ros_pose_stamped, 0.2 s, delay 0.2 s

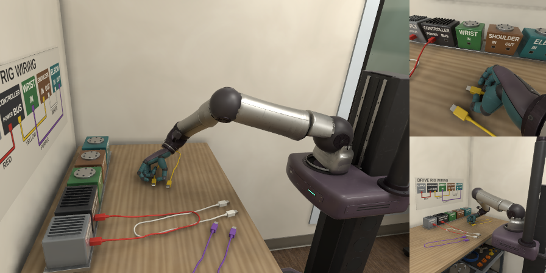R 598 -228 823, 6 55 -84, 99 -10 0, 14, tips 17 26 106, 17 67 108, 6 44 74, -10 40 66, -22 39 60. Base. Camera 651 678 1380, -24 -90 -37, -97 23 7
pose: {position: {x: 0.5984, y: -0.2278, z: 0.8230}, orientation: {x: -0.712, y: -0.641, z: -0.214, w: 0.191}}
gripper: {position: 0.0145}
thumb: {thumb_x: 0.0171, thumb_y: 0.0261, thumb_z: 0.1063}
index: {index_x: 0.0172, index_y: 0.0674, index_z: 0.1080}
middle: {middle_x: 0.0063, middle_y: 0.0437, middle_z: 0.0738}
ring: {ring_x: -0.0097, ring_y: 0.0404, ring_z: 0.0658}
little: {little_x: -0.0216, little_y: 0.0392, little_z: 0.0598}
base: {forward: 0.0000, left: 0.0000, turn_left: 0.000}

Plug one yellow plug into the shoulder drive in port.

pose: {position: {x: 0.5984, y: -0.2279, z: 0.8232}, orientation: {x: -0.712, y: -0.642, z: -0.214, w: 0.191}}
gripper: {position: 0.0052}
thumb: {thumb_x: 0.0180, thumb_y: 0.0310, thumb_z: 0.1063}
index: {index_x: 0.0184, index_y: 0.0584, index_z: 0.1081}
middle: {middle_x: 0.0063, middle_y: 0.0439, middle_z: 0.0738}
little: {little_x: -0.0215, little_y: 0.0393, little_z: 0.0598}
